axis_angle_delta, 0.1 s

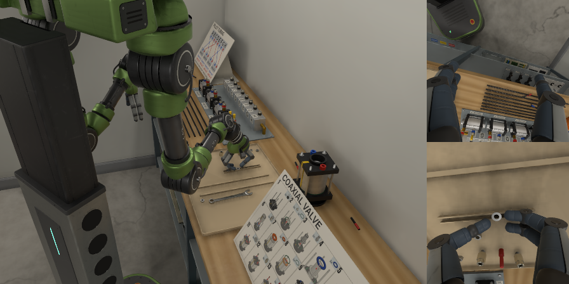R 538 -145 872, 1 0 -100, -81 59 0, 21, tips 0 -20 129, 12 18 130, -12 19 131. L 413 321 1041, 0 0 -100, 42 91 0, 126, tips 0 75 145, 12 -74 147, -12 -74 147. Base. Camera -461 -785 1780, 66 51 -55, 61 -79 1

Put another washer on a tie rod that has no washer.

right position: 0.0 0.0 -0.1; rotation: 0.25 0.88 -0.40 0.3; gripper: 1.9; thumb: 0.0 0.3 0.1; index: 0.0 -0.2 0.0; middle: 0.0 -0.2 0.0
left position: 0.0 0.0 0.0
